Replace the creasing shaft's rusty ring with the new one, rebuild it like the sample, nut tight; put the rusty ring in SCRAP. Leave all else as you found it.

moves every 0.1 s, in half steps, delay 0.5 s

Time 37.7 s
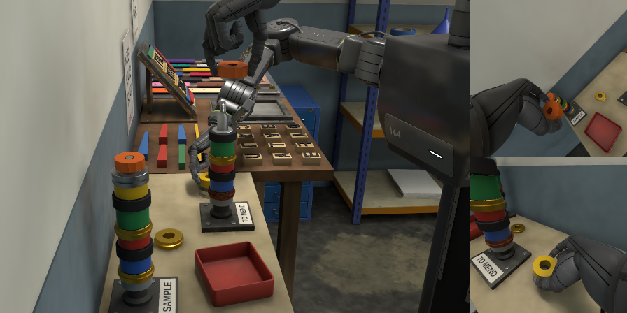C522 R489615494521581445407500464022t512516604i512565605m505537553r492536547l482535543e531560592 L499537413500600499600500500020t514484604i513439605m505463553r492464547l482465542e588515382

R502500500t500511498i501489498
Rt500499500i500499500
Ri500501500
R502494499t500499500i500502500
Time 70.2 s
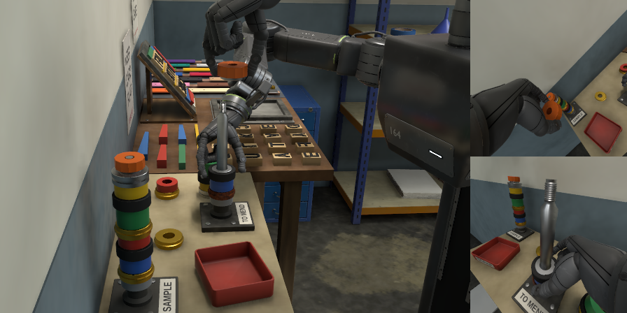C522 R495597468521581445407500464040t513503604i512575605m505537562r492533555l482533550e516557576 L499537413500600500600500500020t513483604i512439605m505463553r492464547l482465542e588515382

Rt500504500
Rt500504500i500501500
Rt500504500
Rt500506500i500492500
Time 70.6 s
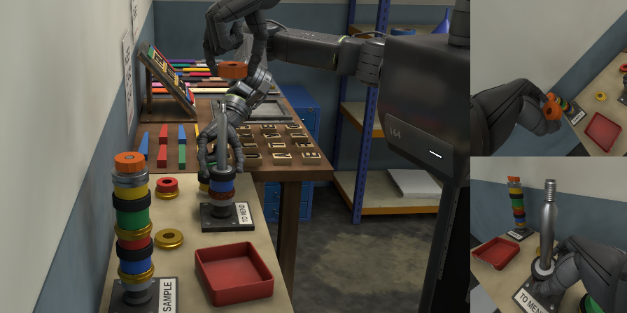C522 R495597468521581445407500464033t513507604i512569605m505537562r492533555l482533550e516557576 L499537413500600500600500500020t513483604i512439605m505463553r492464547l482465542e588515382

Rt501513498i502483498m500500497r500500498l500500498 Lt500478494
R502494500t501520496i502476496
R502474500i502478496r500500497
R502446500t502522496i502477496m500500497l501500498e502468499
R502412500r500500498
R502388500m500500497r500500498l501500498
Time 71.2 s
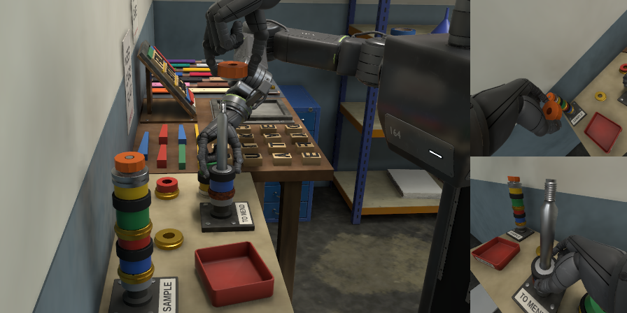C522 R495597468521581445407500464029t513512605i512569605m505537562r492533555l482533550e516557576 L499537413500600500600500500020t513483604i512439605m505463553r492464547l482465542e588515382

R502372500m500500497r500500498l500500498
R502366499
R502366499t502522495i502478495m500500498r500500498l500500498
R502374500
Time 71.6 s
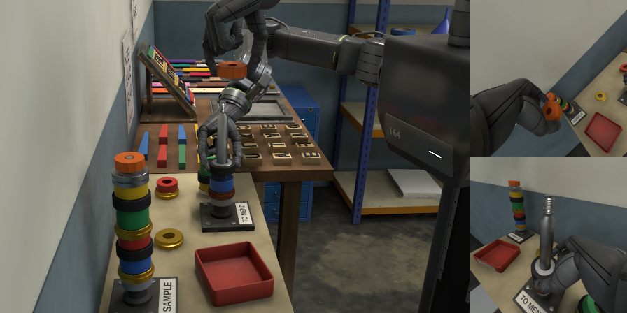C522 R495593468521581445407500464027t512512605i513568605m505537558r492533552l483533547e517555576 L499537413500600500600500500020t512483604i512439605m505463553r492464547l482465542e588515382

R494398509m500501498r499501498e506462493
R483430516e508474502
R465478532
R447520546
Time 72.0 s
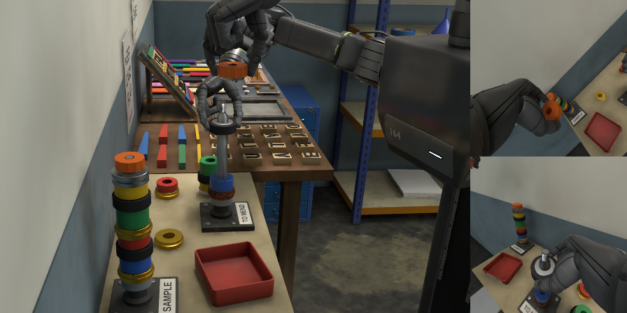C522 R495572468521581445407500464027t512512605i513567606m505537555r492533550l482533545e518547575 L499537413500600500600500500020t512483604i512439605m505463553r492464547l482465542e588515382

R432554557r500501499l500501499
R424570563
R421576566
R423578567
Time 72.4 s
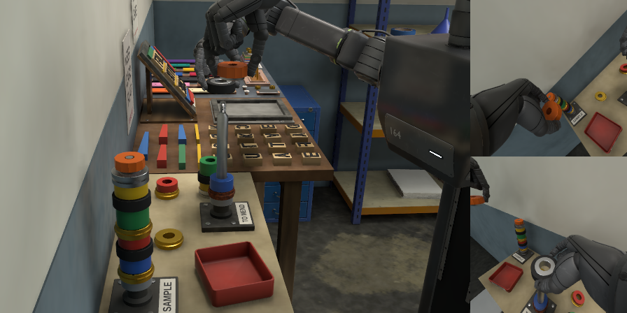C522 R493556469521581445407500464028t512512604i513567605m505538553r492534548l482533544e519540574 L499537413500600500600500500020t512483604i512439605m505463553r492464547l482465542e588515382

R426584563
R434592557
R452606541
R470616527e504530507
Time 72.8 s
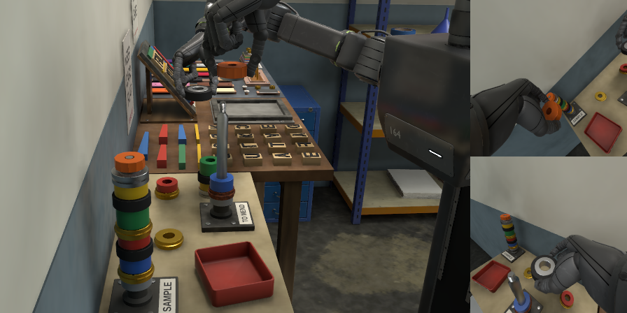C522 R482564479522581445407500464028t512512604i513567605m505538553r492535548l482534543e521545579 L499537413500600500600500500020t512483604i512439605m505463553r492464547l482465542e588515382

R486622513 Le501498504
R497620505
R502604500 Lt503478494
R504582501
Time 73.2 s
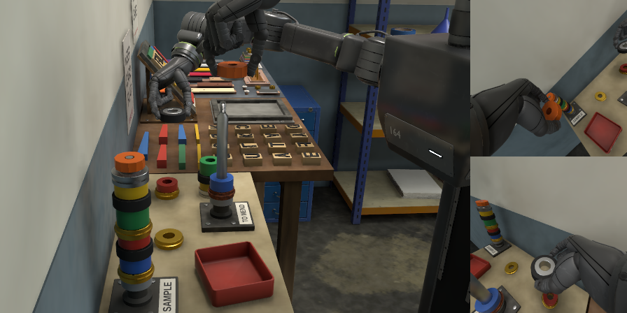C522 R469579489522581445407500464028t512512604i512567605m505538553r492535547l482534543e523553584 L499537413500600500600500500020t512483604i512439605m505463553r492464547l482465542e588515382

R504548501
hold
hold
hold
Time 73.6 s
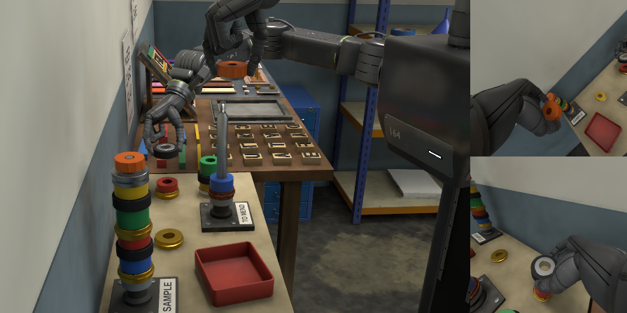C522 R466600491521581445407500464028t512512604i512567605m505538553r492535547l482534543e524558585 L499537413500600499600500500020t512483604i512439605m505463553r492464547l482465542e588514382

hold
hold
hold
R503496497
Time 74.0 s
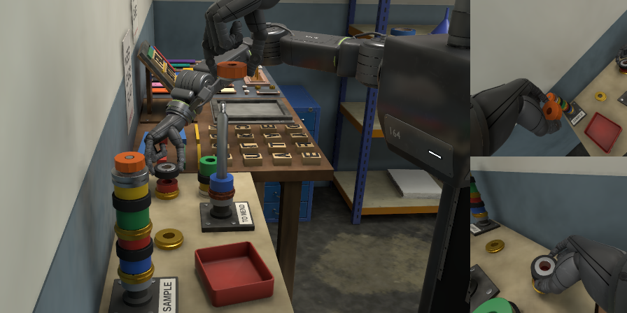C522 R466608492521581445407500464028t512512604i512567605m505538553r492535547l482534543e523561584 L499537413500600499600500500020t513483604i512439605m505463553r492464547l482465542e588514382

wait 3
R502498500
hold
hold
R502506500
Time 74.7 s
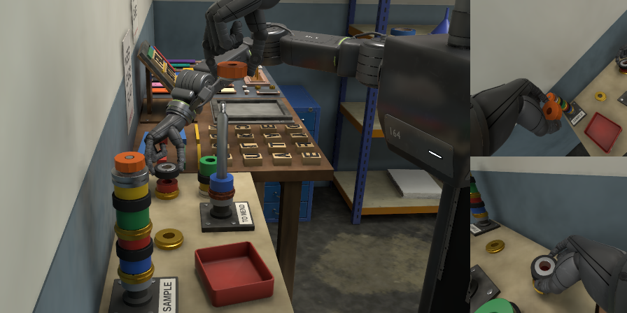C522 R466608491521581445407500464028t512512604i512567605m505538553r492535547l482534543e523561584 L499537413500600499600500500020t513483604i512439605m505463553r492464547l482465542e588514382

R504514501
R504518501
R504518501
R504512501
hold
R502500500
hold
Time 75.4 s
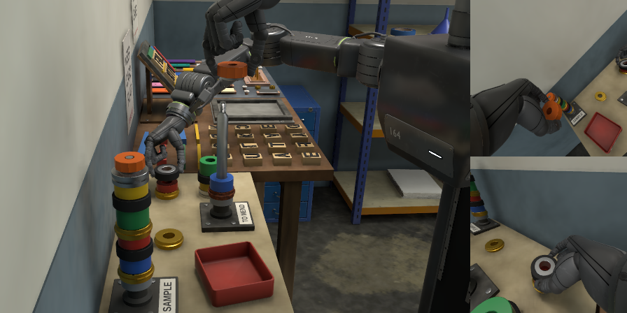C522 R466610491521581445407500464028t512512604i512567605m505538553r492535547l482534543e523561584 L499537413500600499600500500020t513483604i512439605m505463553r492464547l482465542e588514382

hold
hold
R502500499t500511499i501489499 Lt501478494
Rt500501500i500499500
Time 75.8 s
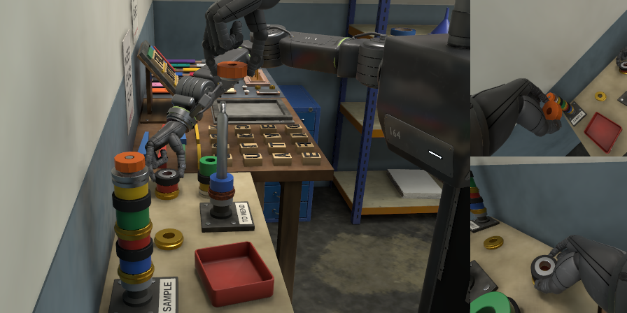C522 R467612492521581445407500464028t512512604i512567605m505538553r492535547l482534543e523562584 L499537413500600499600500500020t513483604i512439605m505463553r492464547l482465542e588514382

Rt500499500i500501500
R504494501t500499500i500502500
R504472501t500498500i500502500
R505444497t500497500i500502500
R519420490t500494500i500505500m500499503r500500502l500499503
R540412479t500496500i500503500m500500505r500499503
R572430463m500500505l500501504
R596458448m500500505r500499505l500500504
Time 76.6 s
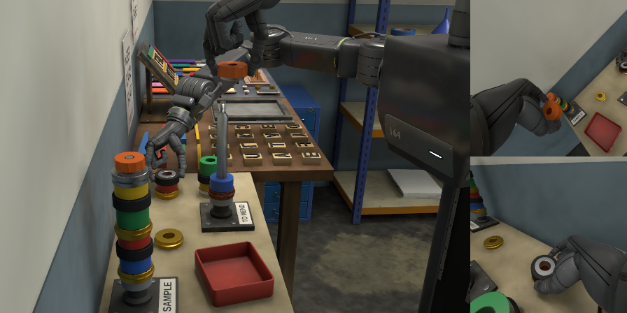C522 R467612492521581445407500464031t512510604i512570605m505538553r492535547l482534543e523562584 L499537413500600499600500500020t513483604i512439605m505463553r492464547l482465542e588514382

R610486435m500499504
R612504428m500499504
R594520423r500500502e467502460
R571528423l501500501
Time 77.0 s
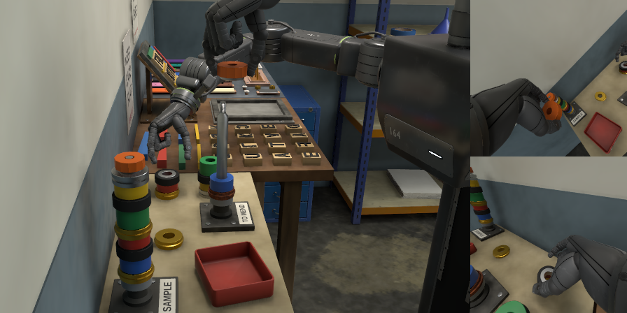C522 R470599490521581445407500464038t512505605i512574605m505537556r492534550l482533545e524559585 L499537413500600499600500500020t513483604i512439605m505463553r492464547l482465542e588514382

R548528436
R529524452
R515514473
hold
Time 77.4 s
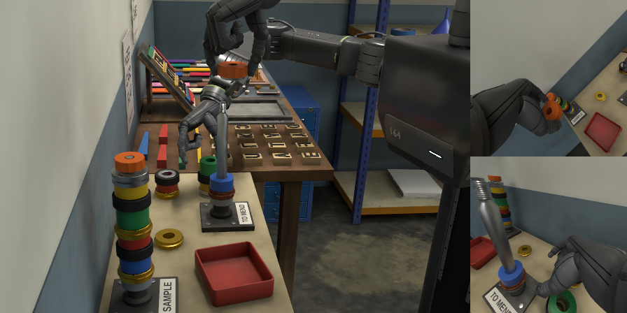C522 R487597479521581445407500464038t512505604i512574605m505537561r492533554l482533549e523558584 L499537413500600499600500500020t513483604i512439605m505463553r492464547l482465542e588514382

R505500497
hold
hold
hold
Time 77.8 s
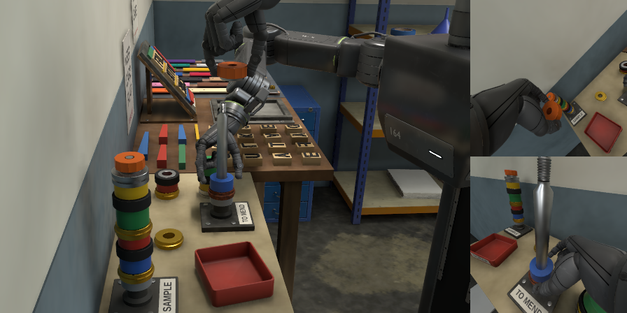C522 R495602469521581445407500464038t512505604i512574605m505537562r492533555l482533550e517560577 L499537413500600500600500500020t513483604i512439605m505463553r492464547l482465542e588514382

Rt500505500i500496500
hold
Ri500495500
Rt500504500i500495500
Rt500504500i500495500
Rt500504500i500495500
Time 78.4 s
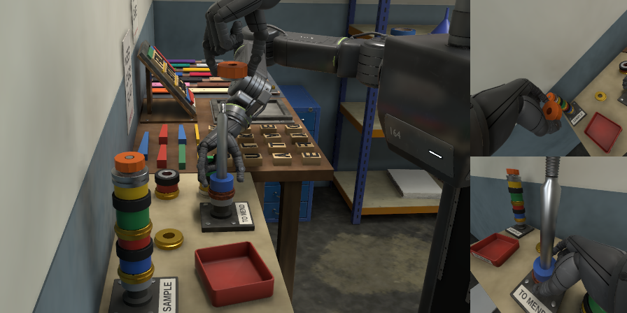C522 R495602468521581445407500464038t512505604i512573605m505537562r492533555l482533550e516560575 L499537413500600500600500500020t513483604i512439605m505463553r492464547l482465542e588514382

Rt500504500i500499500
Rt500504500 Lt500478494i504522494
Rt500504500
Ri501495500
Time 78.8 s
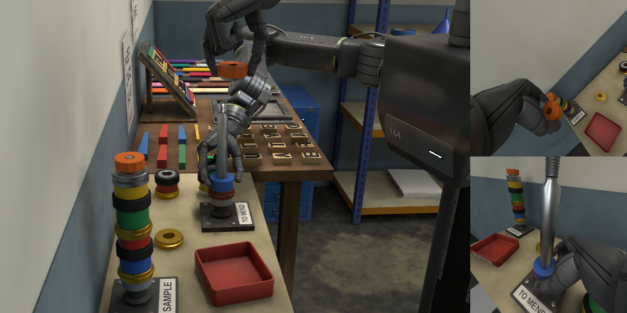C522 R495602468521581445407500464029t512510604i512568605m505537562r492533555l482533550e516560575 L499537413500600500600500500020t513483604i512439605m505463553r492464547l482465542e588514382

Rt501510498i502486498m500500498r500501499l500500499
Rt502518496i503479495m500500497r500500497l500500498
R502486500t502520495i502478494
R502462500t502521495i502478494m500500497r500500498l500500498 Lt504479495
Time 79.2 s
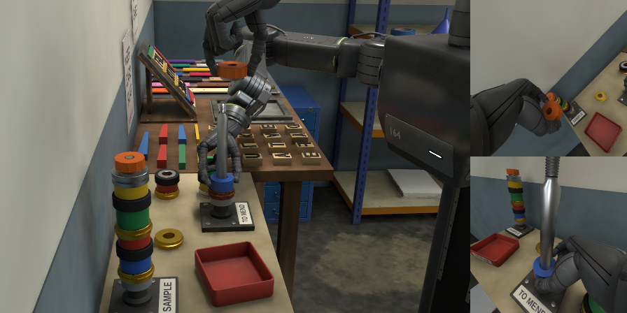C522 R495602468521581445407500464025t512514605i512567605m505537562r492533555l482533550e516560575 L499537413500600500600500500020t512483604i513439606m505463553r492464547l482465542e588514382

R502428500i502478495m500500497r500500498l500500498
R502400500r500500498
R502378500m500500497r500500498l501501498
R502370500e505440497
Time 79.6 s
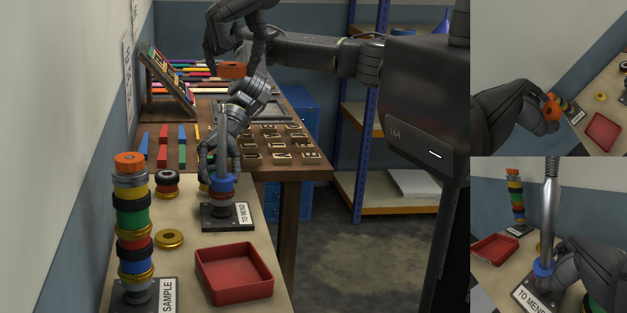C522 R495602468521581445407500464023t513515604i513564605m505537560r492534553l482533548e516560575 L499537413500600500600500500020t510483604i514439606m505463553r492464547l482465542e588514382

R504366501m500500498r500500498l500501498
R504366499m500500498r500500498
R502372500
R500384502m500501498r500501499l500500498 Lt504478494i502521494
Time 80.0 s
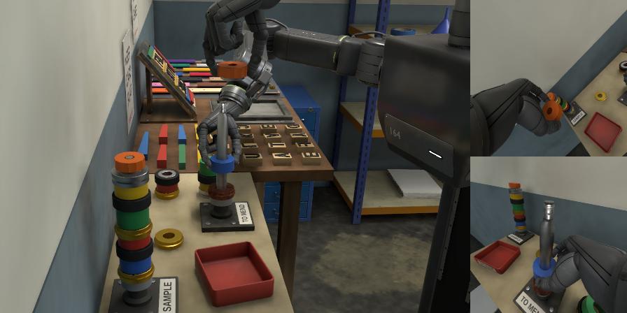C522 R495590468521581445407500464022t513515604i513564605m505537557r492533551l482533546e517556576 L499537413500600500600500500020t512483604i514439606m505463553r492464547l482465542e589514382

R491416512
R478458521
R460504535
R444542548r499501499l500501500
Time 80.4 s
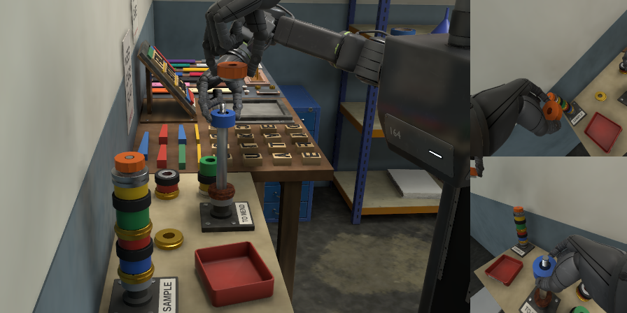C522 R495568468521581445407500464022t513515604i513564605m505537554r492534549l482535544e518547575 L499537413500600500600500500020t512484604i514439606m505463553r492464547l482465542e588514382

R432570557
R429582560e518540536
R426588562
R428586562
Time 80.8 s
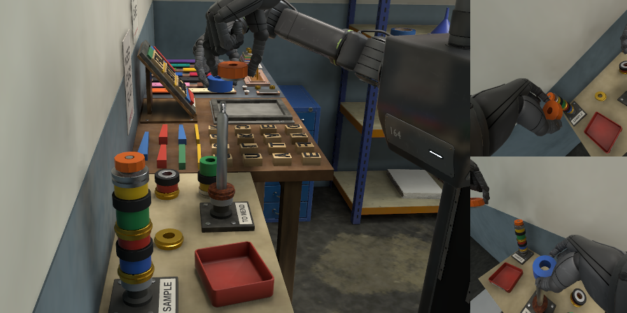C522 R493556470521581445407500464023t513515604i513564605m505538553r492534548l482534543e518542574 L499537413500600500600500500020t514483604i514439606m505463553r492464547l482465542e588514382

R431590559
R437598554
R450606543
R468614529
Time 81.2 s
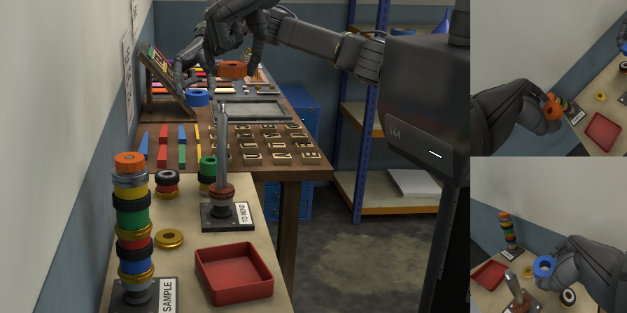C522 R481567479521581445407500464023t513515604i513564605m505538553r491535547l482535543e521548580 L499537413500600500600500500020t514483604i513439606m505463553r492464547l482465542e588514382

R486610515
R497592505
R502562500
R504532499
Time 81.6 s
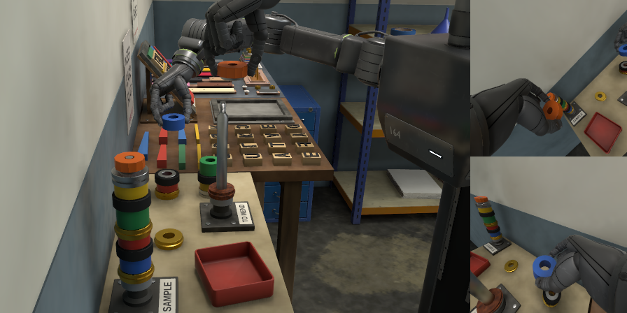C522 R470583489522581445407500464023t513515604i513564605m505538553r491535547l482535543e523554584 L499537413500600500600500500020t514483604i513439606m505463553r492464547l482465542e589514382

hold
hold
R502498500
hold
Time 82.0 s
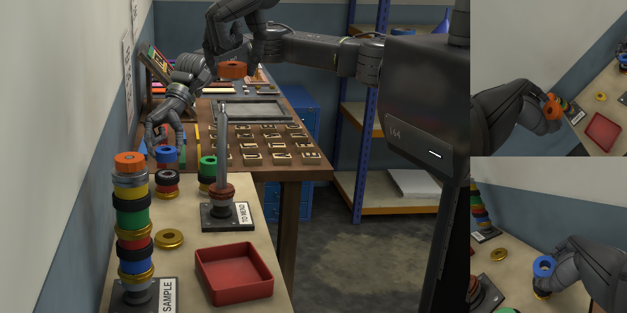C522 R466600491521581445407500464023t513515604i513564605m505538553r491535547l482535543e524560585 L499537413500600499600500500020t514483604i513439606m505463553r492464547l482465542e589514382

hold
R502506499
R504512499
R504518501
R502518500
R502512500
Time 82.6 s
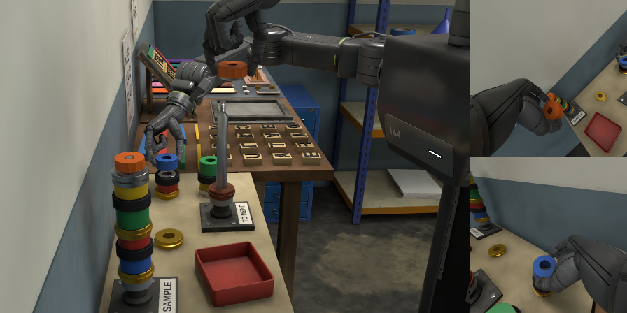C522 R466603491521581445407500464023t513515604i513564605m505538553r491535547l482535543e524562585 L499537413500600499600500500020t514483604i513439606m505463553r492464547l482465542e589514382

hold
hold
hold
R502500500t502516497i501484497r500501500e497494497
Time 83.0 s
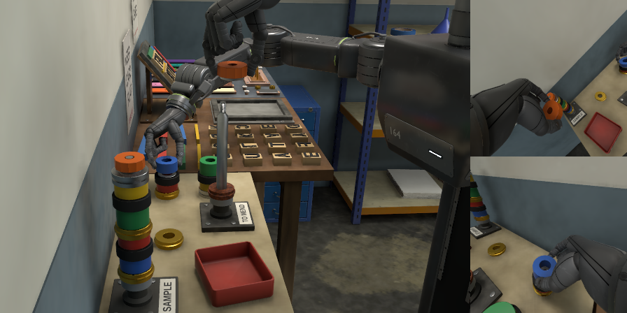C522 R467605491521581445407500464023t513515604i513564605m505538553r491535547l482535543e523562585 L499537413500600499600500500020t514483604i513439606m505463553r492464547l482465542e588514382

R502502500t501506499i501494499
R502500499t500499500i500501500r500499500
R504494499i500501500r500499500
R505472497t500498500i500502500
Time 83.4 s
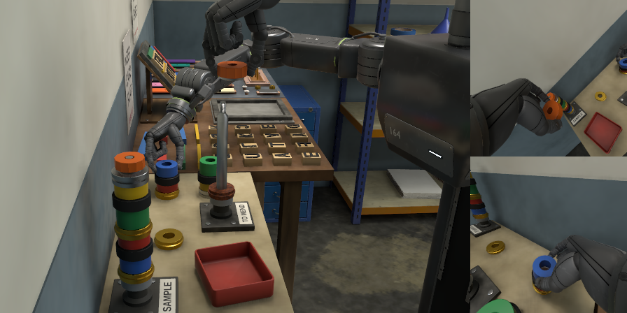C522 R466607491521581445407500464023t513515604i513564605m505538553r491535547l482535543e523563585 L499537413500600499600500500020t514483604i513439606m505463553r492464547l482465542e589514382

R512448495t500498500i500502500
R536436482t500494500i500505500m500500501r500500501l500499501
R564440467t500489500i500510500m500499505l500500502
R591456453t500491500i500508500m500498506r500499505l500499503
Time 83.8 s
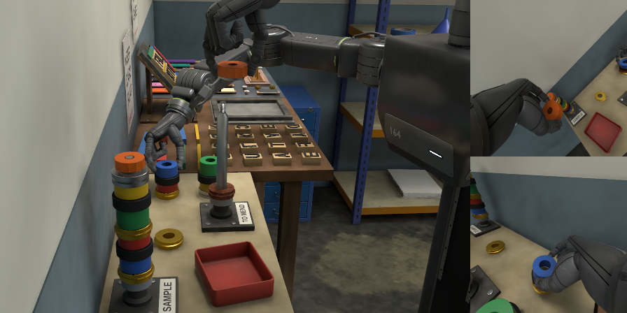C522 R466607492521581445407500464025t513514604i513566605m505538553r491535547l482535543e523562585 L499537413500600499600500500020t514483604i513439606m505463553r492464547l482465542e589514382

R608474443m500499506r500499504l501498505
R609500431m500500505
R600524425m500501504r500500502l500500502
R577548427r500500502l500500501e463514453
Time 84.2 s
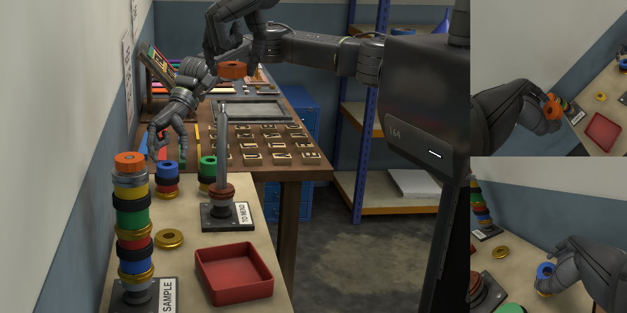C522 R469600490521581445407500464031t513510605i513569605m505538553r491535548l481535543e524560585 L499537413500600499600500500020t514483604i513439606m505463553r492464547l482465542e588514382

R554560435l500500501
R533556451r500500502
R519542466r500500502l500500501
R511524480
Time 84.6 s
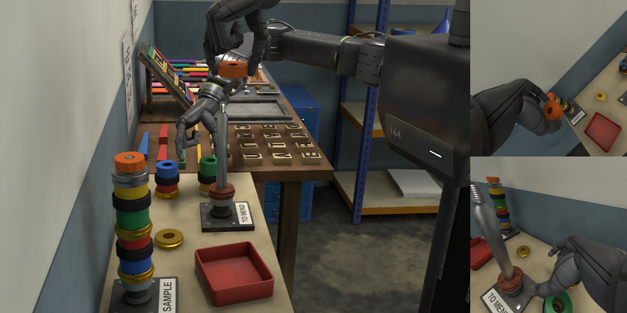C522 R486596480520581445407500464041t513502605i513576605m505536560r491534552l482533548e524559585 L499537413500600499600500500020t514483604i513439606m505463553r492464547l482465542e588514382

hold
Rl501500501
hold
hold
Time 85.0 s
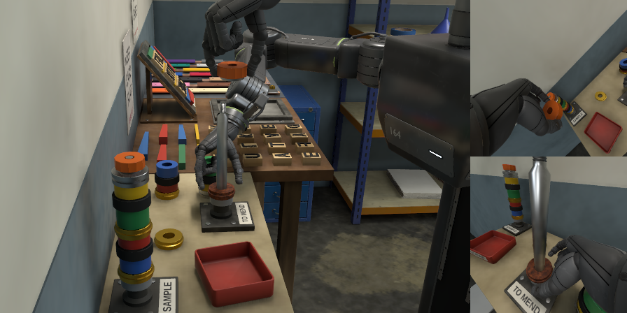C522 R495606469521581445407500464041t513502605i513576605m505537562r491534554l482533549e518562578 L499537413500600500600500500020t514483604i513439606m505463553r492464547l482465542e588514382

Rt500504500i500496500
hold
Rt500504500i500496500
Rt500504500i500496500
Ri500495500
Rt500504500
Rt500504500i500501500
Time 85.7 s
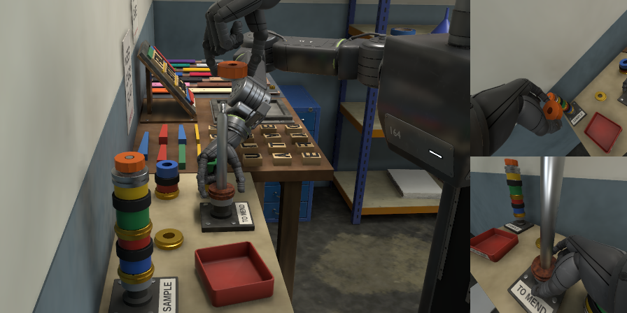C522 R495608468521581445407500464041t513503605i513575605m505537562r492534556l482533550e516564575 L499537413500600500600500500020t514483604i513439606m505463553r492464547l482465542e588514382

Rt500504500i500501500
Rt500504500
Rt500504500
Rt500499500
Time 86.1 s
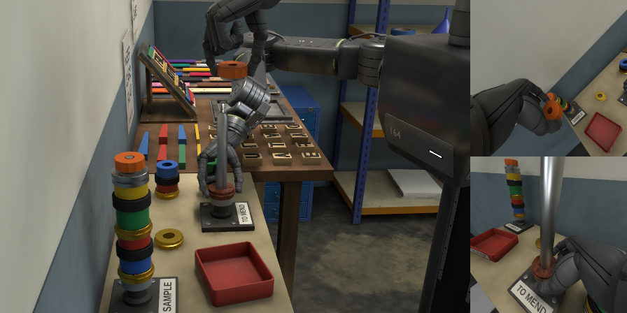C522 R495608468521581445407500464033t513508605i513570605m505537562r492534556l482533550e516564575 L499537413500600500600500500020t514483604i513439606m505463553r492464547l482465542e588514382

Rt501515498i501484499m500500499r500500499l500500499
Rt502530492i503469493m500500497r500500497l500500498
Rt504540485i505460486
R502488500m500500497l501500498
R502468500t504541483i505460484m500500497r500500498l501500498
R502446500r500500498
R501426502m500500497r500500498l500500498
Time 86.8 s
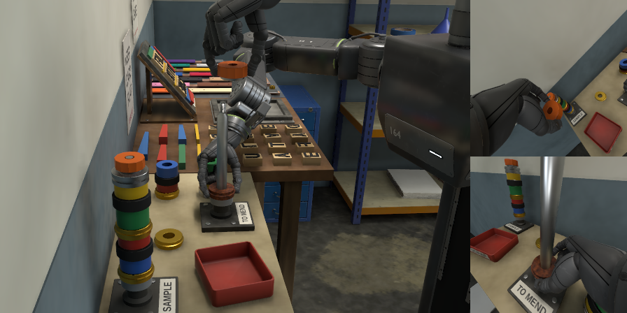C522 R495608468521581445407500464027t513513605i513569606m505537562r492534555l482533550e516564575 L499537413500600500600500500020t514483604i513439606m505463553r492464547l482465542e588514382

R501418502
R501416502t509541483m500500498r500500498l500500498
R501408504t510541483m500500498r500500498
R501408504
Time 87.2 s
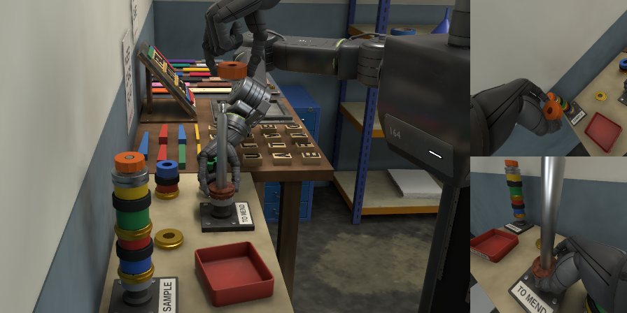C522 R495606468521581445407500464026t511514605i512568605m505537558r492534552l483533547e516564575 L499537413500600500600500500020t514483604i513439606m505463553r492464547l482465542e589514382

R501410502t511541483i503460484m500501498r500501498l500501498
R501414502e501462494
R501416502e501464494
R501416502e501464494
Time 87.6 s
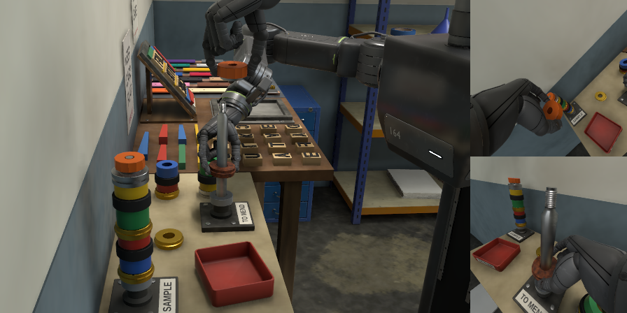C522 R495594468521581445407501464025t508514604i515568606m505537555r492533550l482533545e516559576 L499537413500600500600500500020t514483604i513439606m505463553r492464547l482465542e589514382

R501418502e501468494
R501418502r500501499l500501500e501468490
R501418502e501470490
R501418502e501470490
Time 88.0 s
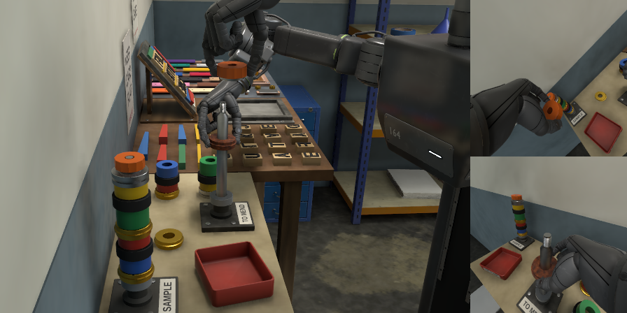C522 R495581468521581445407500464026t511514605i514568605m505538553r492534548l482534543e517553576 L499537413500600500600500500020t514483604i513439606m505463553r492464547l482465542e589514382

R502422499e499470487
R504430493e496472483
R505452479502506500500e489474470
R508484461502516500500e483474454
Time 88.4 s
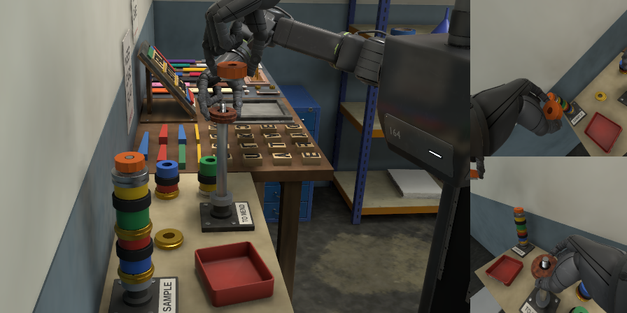C522 R495569468521581445407500464026t512514605i513568605m505538553r492535548l482535543e517548575 L499537413500600500600500500020t514483604i513439606m505463553r492464547l482465542e589514382

R512522439504528501500e473476435
R514556421504536501500e466480409
R518574407506540500500e463480387
R519584404506540500500e471468371
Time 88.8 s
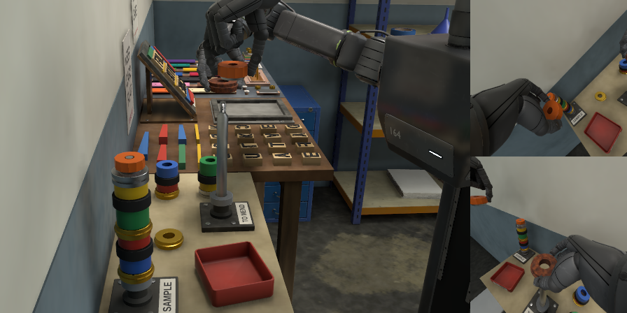C522 R495556467521581445407500464026t515514605i513568605m505538553r492535547l482535543e517543573 L499537413500600499600500500020t514483604i513439606m505463553r492464547l482465542e588514382

R519586402506540501500e487450358
R519586404504542501500e505438346
R519586404506542501500e521436332
R516586405506542501500t503541483r499501500e535448323
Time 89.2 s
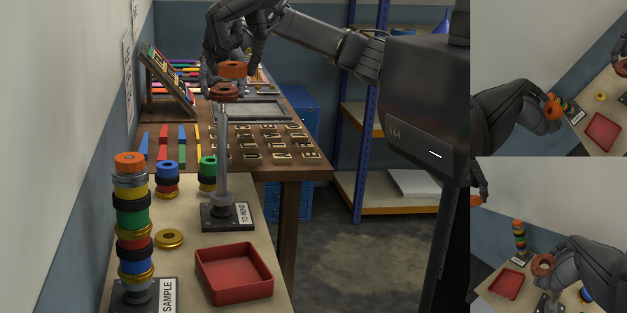C522 R496560457512582445402501479026t515514605i513568605m505538553r492535547l482535543e513538563 L499537413500600499600500500020t514483604i513439606m505463553r492464547l482465542e588514382

R516586405506542501500e540478320
R516586405505542503500e543510325
R515590411504540501500e532554343
R514598423504534501500e517596370
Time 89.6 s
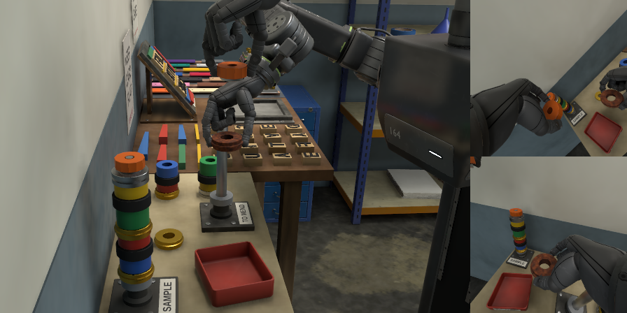C522 R498575440500584446400502503026t516514605i513568605m505538553r492535547l482535543e510531541 L499537413500600499600500500020t514483604i513439606m505463553r492464547l482465542e589514382

R510598445502526500500t502541483e506610406
R508586469e499598440
R505562489e498566468
R502534499e498538485
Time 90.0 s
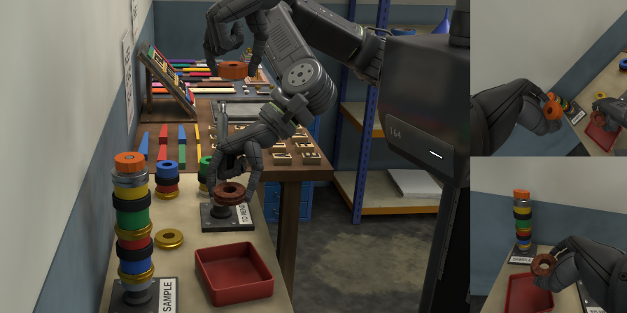C522 R500590424487586451404501527026t516514605i513568605m505538553r491536547l482535543e515526512 L499537413500600500600500500020t514483604i513439606m505463553r492464547l482465542e589514382

Re502516492
R501502502500500500500
hold
hold
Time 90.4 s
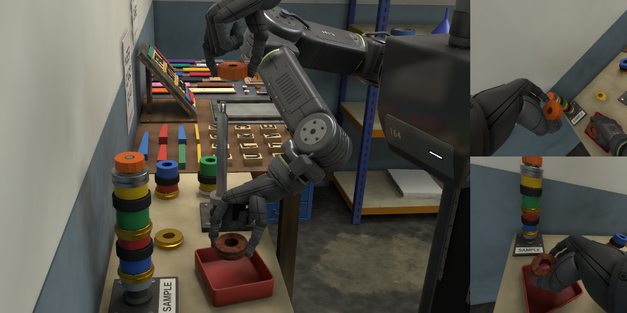C522 R501605414480587454408500540026t514514605i513568605m505538553r491536547l482535543e517541495 L499537413500600500600500500020t514483604i513439606m505463553r492464547l482465542e588514382

R503512505
R503528503
R505542503
R505546503e499540489
R505540503
